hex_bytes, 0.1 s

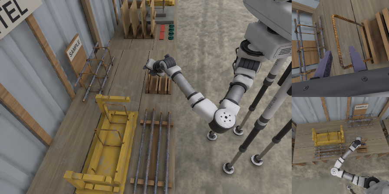R -37 722 855, -48 63 61, 75 66 -9, 38. Base. Camera 873, -5 75 66, 100 7 0

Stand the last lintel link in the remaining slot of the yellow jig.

800800800800800800FEF800800800
